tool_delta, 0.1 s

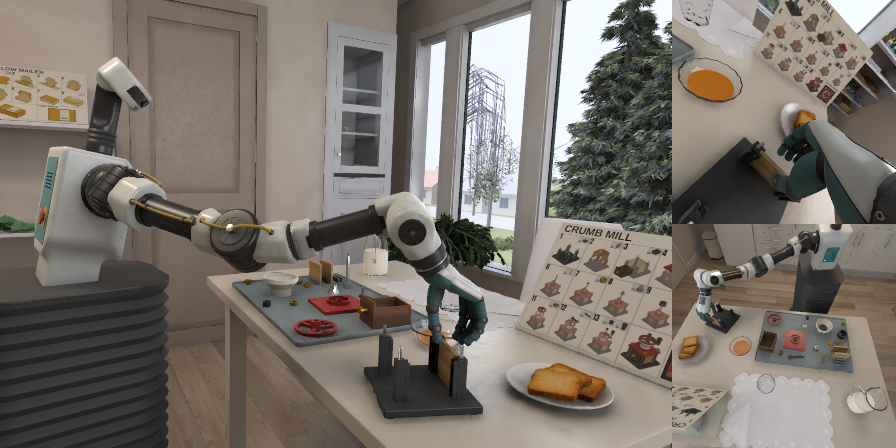R 208 290 798, -4 100 -2, 94 4 34, 26, tips 15 26 124, 21 67 125, 4 67 125, -12 68 122, -27 69 109. Base. Camera 1143, 0 12 99, 100 -3 0

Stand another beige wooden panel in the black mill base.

R499500497500500500499t500500500i500500500m500500500r500501500l500500500 B500500500
